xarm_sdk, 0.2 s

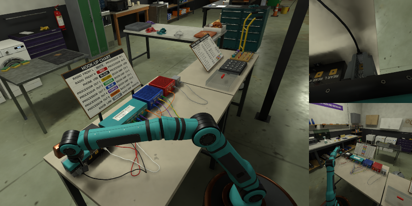R 907 321 48, 17 -6 -98, 31 95 0, 12. Base. Camera 362 739 815, 27 -78 -57, -96 -29 -5
arm.set_servo_cartesian([907.4, 320.9, 47.7, -179.8, 10.4, 162.2])
arm.set_gripper_position(90)
base.move(0.0, 0.0, 0.0)

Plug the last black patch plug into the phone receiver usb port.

arm.set_servo_cartesian([916.1, 318.2, 48.0, -179.8, 10.4, 162.2])
arm.set_gripper_position(0)
base.move(0.2, -0.1, 0.0)
